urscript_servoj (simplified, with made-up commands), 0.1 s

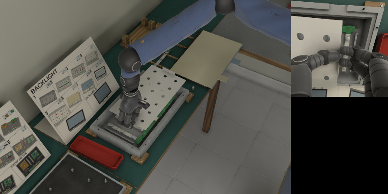R joints 91 17 -109 85 -71 2 68, 816 -3 83, 0 1 -100, 0 100 1, 0, tips 0 -9 158, 15 9 159, -15 9 159. Torso joints 753. Base. Camera 235 790 1304, 37 -57 -74, -84 -54 0
servoj([1.5913, 0.2943, -1.8995, 1.4870, -1.2405, 0.0430, 1.1936])
rq_move(255)
set_thumb([0.000, -0.009, 0.158])
set_index([0.015, 0.009, 0.159])
set_middle([-0.015, 0.009, 0.159])
set_torso([0.753])
set_base([0.000, 0.000, 0.0000])

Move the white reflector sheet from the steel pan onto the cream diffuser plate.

servoj([1.5957, 0.3882, -1.9004, 1.5543, -1.2455, 0.0291, 1.1630])
set_thumb([0.000, 0.008, 0.146])
set_index([0.015, -0.005, 0.150])
set_middle([-0.015, -0.005, 0.151])
set_base([0.000, 0.000, 0.0004])
